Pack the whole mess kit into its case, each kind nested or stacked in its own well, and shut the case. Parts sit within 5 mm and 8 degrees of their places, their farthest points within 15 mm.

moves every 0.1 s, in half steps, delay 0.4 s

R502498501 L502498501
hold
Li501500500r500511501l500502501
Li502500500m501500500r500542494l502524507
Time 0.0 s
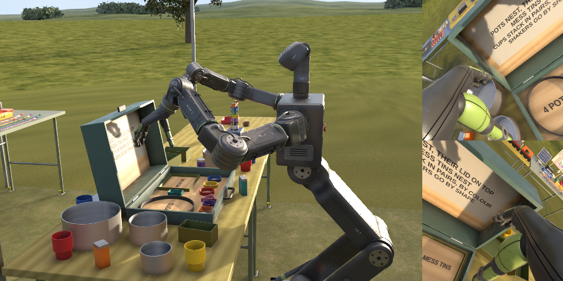C514 R457587727500600499403500526096t515488623i521606624m504606625r487607622l472604602e534566770 L452591618500600500597500475096t515512623i521394624m504394625r487393622l472396602e514584561

Li502500500m502500500r502563467l506554496
Lr503549448l507560468
Lr502521458l505536455
Ll501510466
hold
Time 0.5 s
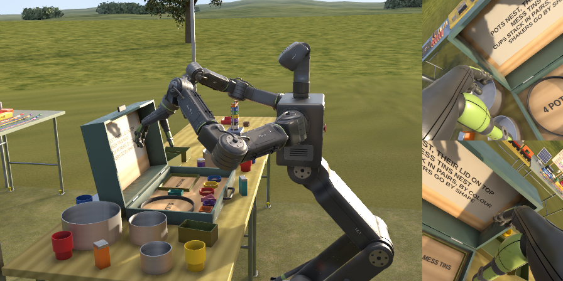C514 R457587727500600499403500526096t515488623i521606624m504606625r487607622l472604602e534566769 L452591618501600500597499475096t515512623i523395624m505394625r488440612l474425609e514584561

Lr500500498l500498495
Lr500500498l500499497
Ri501500500r500489501l500498501 Lr500500498l501500498
Ri502500500m501500500r500458494l502476507 Lr500500498
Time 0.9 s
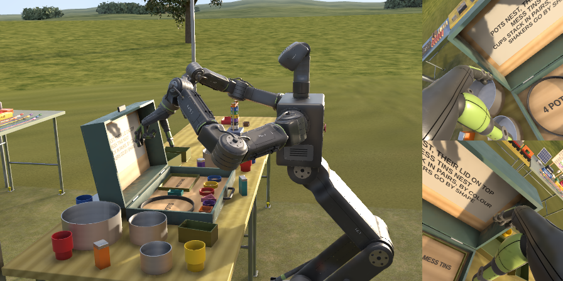C514 R457587727500600499403500526096t515488623i521606624m504606625r487607622l472604602e534566769 L452591618501600500597499475096t515512623i523394624m506394625r490461570l478462563e514584561

Rm502500500r502437467l506446496
Rm502500500r503451448l507440468
Ri501500500r502479458l505464455 Lr500499499
Rl501490466
Rl500501485
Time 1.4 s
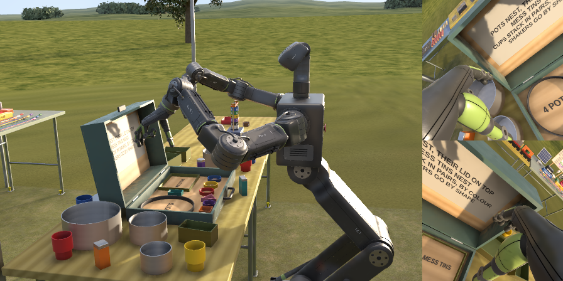C514 R457587727500600499403500526096t515488623i523605624m505606625r487575619l473587608e534566770 L452591618501600500597499475096t515512623i523394624m506394625r490461568l479461560e514584561

Rr500500498
R502492501r500500498l500501497 L502492501
R502480501r500500498e500482500 L502478501e498482501
R504462501r500500498e500466500 L502462501e500464500
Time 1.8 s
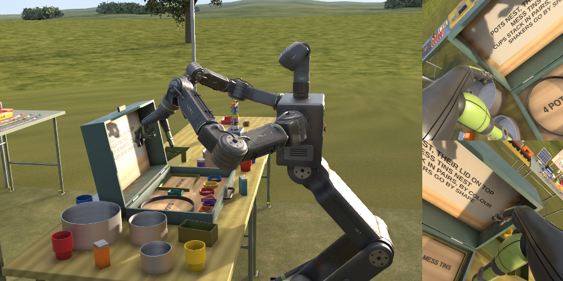C514 R457587727500600499403500526096t515488623i524605624m506606625r490539570l478538564e534566770 L452591618501600500597499475096t515512623i523394624m506394625r490460567l479461560e514584561

R504448501l501500500e499454498 L502448501e499454502
R503448503r500501499e499454496 L504446501e495456505
R502454501r500501499e499458496 L505450503e497460503
R502464501e498466499 L502462501e499466502
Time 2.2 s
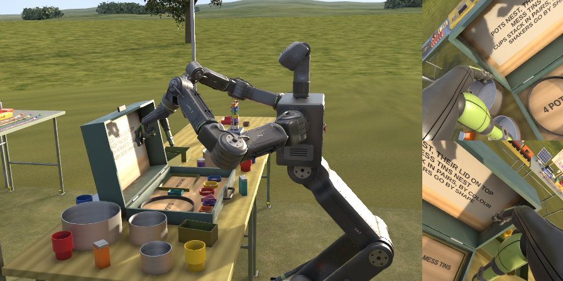C514 R457584727500600499403500526096t515488623i524605624m506606625r490539568l478539560e534562769 L451588618501600500597499475096t515512623i523394624m506394625r490460567l479461560e514580562

R502462501e498464501 L502462501e500464500
R502458501e500458500 L502458501e500458500
R502466501e501464502 L502464501e501462498
R505482503e499480502 Le501476496
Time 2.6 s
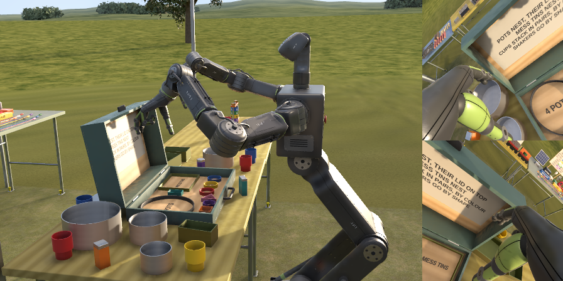C514 R458574727500600499403500526096t515488623i524605624m506606625r490540567l479539560e534553769 L452577618501600500597499475096t515512623i523394624m506394625r490460567l479461560e513571562

hold
hold
hold
hold
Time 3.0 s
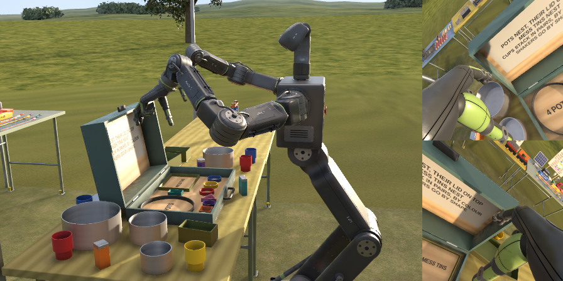C514 R457567727500600499403500526096t515488623i524605624m506606625r490540567l479539560e534545770 L452571618500600500597499475096t515512623i523394624m506394625r490460567l479461560e514563561

hold
R502498499498500501500
R503500497494500500500
R506506490487502499500
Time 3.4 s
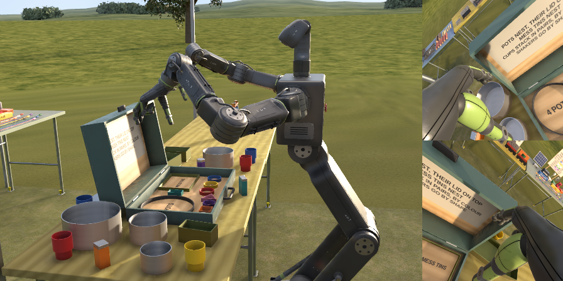C514 R458567727500600499403500526096t515488623i524605624m506606625r490540567l479539560e534546770 L452571618501600500597499475096t515512623i523394624m506394625r490460567l479461560e514563561

R508510485481502497500e504508507
R509512479472504497500e505510509
R511512474465506495500e508512512
R516514467457506493500e509522516
R518512462449508489500e509522516
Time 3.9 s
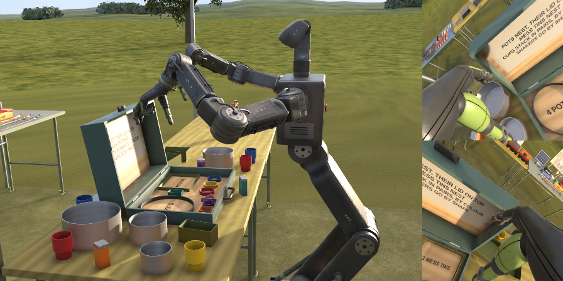C514 R458569724501600491404504527096t515488623i524605624m506606625r490540567l479539560e535547771 L451571618501600500597499475096t515512623i523394624m506394625r490460567l479461560e514563561

R521506457442512487500e514526521
R523498456437516482500e517530522 L502496501
R527490457430518478500e517532522
R528480459424522473500e519534524
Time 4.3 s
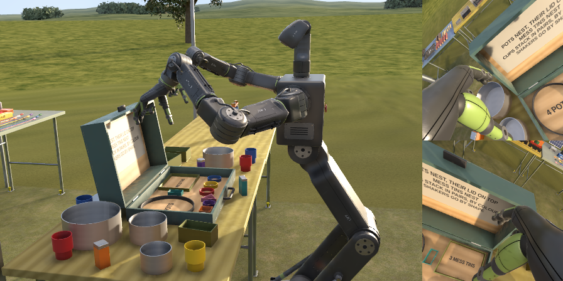C514 R460571717504594465405514528096t515488623i524605624m506606625r490540567l479539560e537551774 L452571618501600500597499475096t515512623i523394624m506394625r490460567l479461560e514563561

R528468465420524466500e522536527
R526456474414528460500e526534526
R522448490410530452500e533534530
R518440503408530447500e535538528
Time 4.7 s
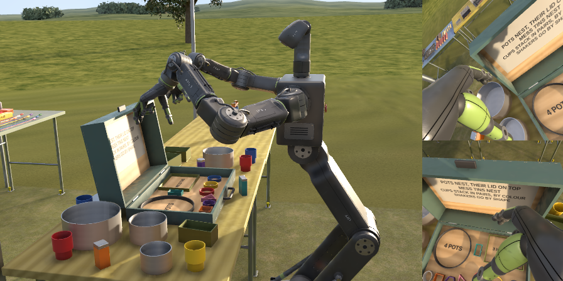C514 R465570706508565425413541526096t515488623i524605624m506606625r490540567l479539560e541557779 L451571618501600500597499475096t515512623i523394624m506394625r490460567l479461560e514564561

R510434520404530440500e537536527
R503432539402530432500e540536526
R496442559400530426500e545536527
R489448578397528423500e549534526
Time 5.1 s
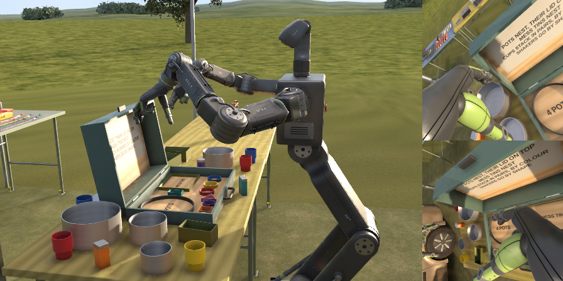C514 R469558700500505400435576504096t515488623i524605624m506606625r490540567l479539560e548565785 L451571618501600500597499475096t515512623i523394624m506394625r490460567l479461560e514563561

R483466590396524419500e548530524
R482480600396522417500
R481500609395520415500
R483520611395518415500
